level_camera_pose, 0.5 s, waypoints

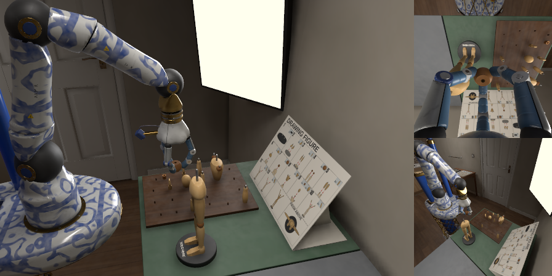R -102 541 804, 0 100 0, 30 0 95, 27, tips 0 -21 146, 19 11 146, -19 11 146. Base. Camera 828, -1 49 87, 100 2 0
R474635451500600500530500595027t500500500i500500500m500500500 B500500500

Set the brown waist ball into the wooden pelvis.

R491616435500600500530500595012t500509496i488493494m512493494
